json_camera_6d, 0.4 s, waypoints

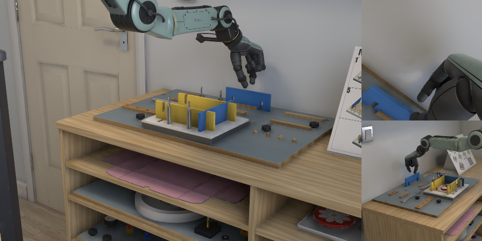R 227 -132 1676, 19 95 26, 67 -32 67, 10, tips 19 35 148, 21 77 150, 8 52 90, -13 49 79. Base. Camera 495, 0 -95 -31
{"arm": {"position": [0.227, -0.132, 1.676], "rotation": [-0.714, -0.042, 0.699, 0.672, -0.319, 0.668], "gripper": 0.010, "thumb": [0.019, 0.035, 0.148], "index": [0.021, 0.077, 0.150], "middle": [0.008, 0.052, 0.090], "ring": [-0.013, 0.049, 0.079]}, "base": [0.000, 0.000, 0.000]}

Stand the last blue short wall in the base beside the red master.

{"arm": {"position": [0.227, -0.099, 1.688], "rotation": [-0.715, -0.047, 0.697, 0.674, -0.312, 0.670], "gripper": 0.010, "thumb": [0.019, 0.035, 0.148], "index": [0.021, 0.077, 0.150], "middle": [0.008, 0.052, 0.090], "ring": [-0.013, 0.048, 0.079]}, "base": [0.000, 0.000, 0.000]}
